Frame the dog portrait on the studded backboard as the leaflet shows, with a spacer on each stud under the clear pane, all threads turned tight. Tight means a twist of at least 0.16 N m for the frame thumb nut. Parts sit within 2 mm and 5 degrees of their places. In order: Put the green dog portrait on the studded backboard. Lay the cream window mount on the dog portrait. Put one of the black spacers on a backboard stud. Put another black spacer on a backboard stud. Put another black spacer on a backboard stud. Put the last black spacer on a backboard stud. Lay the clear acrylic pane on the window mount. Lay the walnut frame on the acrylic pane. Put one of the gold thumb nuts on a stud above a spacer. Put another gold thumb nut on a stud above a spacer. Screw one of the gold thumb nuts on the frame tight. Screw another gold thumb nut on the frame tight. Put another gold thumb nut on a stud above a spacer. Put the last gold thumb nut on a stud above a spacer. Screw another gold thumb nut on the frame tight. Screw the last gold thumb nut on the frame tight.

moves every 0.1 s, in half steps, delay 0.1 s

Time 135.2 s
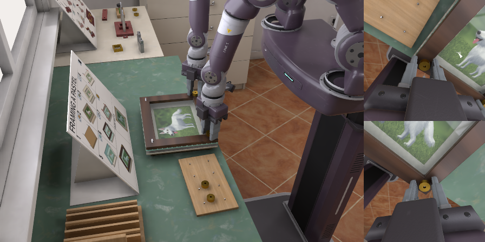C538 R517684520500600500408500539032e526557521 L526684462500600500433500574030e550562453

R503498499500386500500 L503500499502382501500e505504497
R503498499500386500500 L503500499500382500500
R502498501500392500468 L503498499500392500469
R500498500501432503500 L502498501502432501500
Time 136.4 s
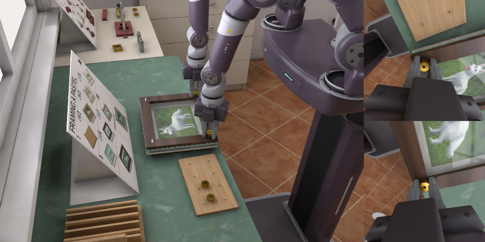C538 R517684520500600500400500500021e525557521 L526684462500600500409500541020e551562453

R503500499500616500500 L504498499499618502500
R503500499500616500500 L504498499500618500500
R503500499499616502500 L504498499498618499500
R502500501497616501500e497502501 L505498497498618499500
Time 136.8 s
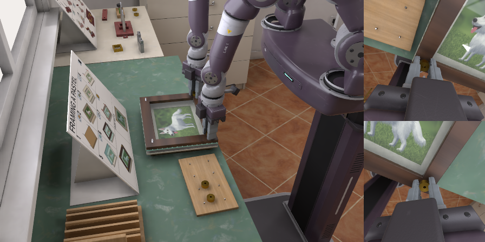C538 R517684520500600500426500567021e525557521 L526684462500600500460499592020e550562453

R502500501497616501500 L505498497498618499500
R502500501498616499500 L505498497498616499500e505502497
R502500501500616500500 L505498497497616501500
R502500501500616500500e496502499 L506498496499618502500
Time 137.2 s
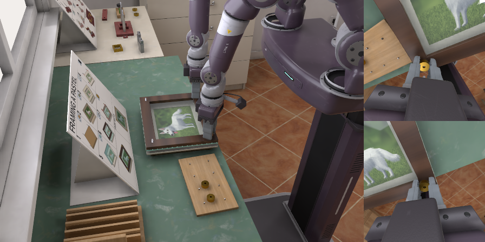C538 R517684520500600500512500599021e526557521 L526684463500600501551499586020e550562453

R502500501500616500500e498502499 L504498495499618502500
R502500501500616500500e498502499 L504498495497616501500
R502500501500616500500e500502500 L504498495497616501500
R502500501500616500500e502502501 L504500495497618501500
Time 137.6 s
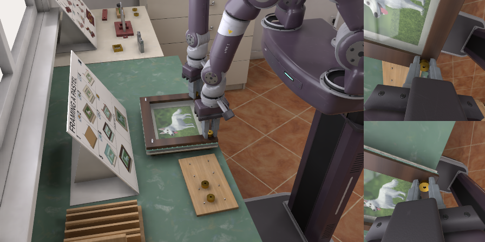C538 R517684520500600500582500557021e525557521 L526684463500600501598500518020e551562453

R502500501499616502500e501502503 L502500494497618501500
R502500501499616502500e501502503 L502500494497616501500
R502500501499616502500e501502503 L502500494497616501500
R502500501500616500500e501502503 L501500496499618502500
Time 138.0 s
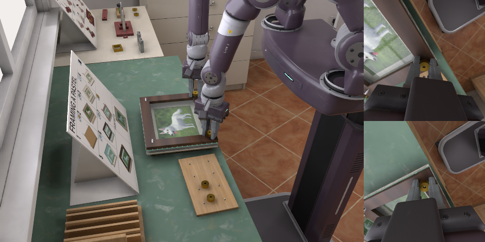C538 R517684520500600500597500476021e525557521 L526684463501600500579500439020e551562453

R502500501500616500500e501502503 L501500496499618502500
R502500501500616500500e502502501 L501500496499616502500
R502500501500608500500e502502501 L501500496499610502500
R502500501500568500500e502502501 L501500496499570502500
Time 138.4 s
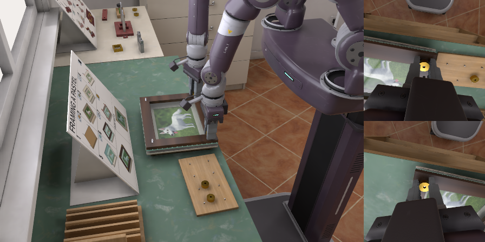C538 R516684520500600500547500412021e525557521 L526684463501600500507500400020e551562453

R502500501500526500500e468498500 L501500498499528502500
Re470498501
Re470498501
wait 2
R502500501499500502510 L501500498499498502511
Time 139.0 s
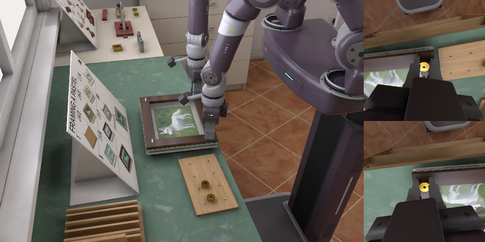C538 R516684520500600500528500404021e525557521 L526684462501600500485500401020e551562453

hold
R503500499500498500500
R503498499 L501498498500500500500
R503498499500490500500 L503498499500492500500
